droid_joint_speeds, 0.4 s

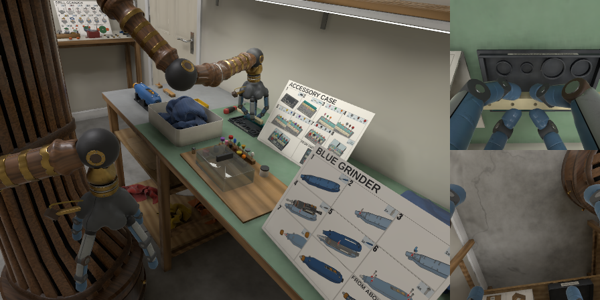R joints 86 37 -104 118 37 -104 -58, 503 -303 57, 0 0 -100, 0 100 0, 195, tips 0 -110 179, 109 0 179, 0 109 179, -109 0 179. L joints -12 50 84 89 -47 -86 -63, 607 627 71, 8 12 -99, -98 -16 -10, 25, tips 0 22 178, 22 1 178, -1 -22 178, -23 -1 178. Torso joints 456. Base. Camera 904 -734 663, -26 83 -50, 94 34 7

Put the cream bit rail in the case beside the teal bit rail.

[0.00, 0.00, 0.00, 0.00, 0.00, 0.00, 0.00, 0.00, 0.000, 0.000, 0.000, 0.000, 0.000, 0.000, 0.000, 0.000, 0.000, 0.000, 0.000, 0.000, 0.06, -0.03, -0.01, -0.15, 0.03, 0.10, 0.05, 0.95, 0.000, 0.000, 0.000, 0.000, 0.000, 0.000, 0.000, 0.000, 0.000, 0.000, 0.000, 0.000, 0.000, 0.000, 0.000, 0.000]
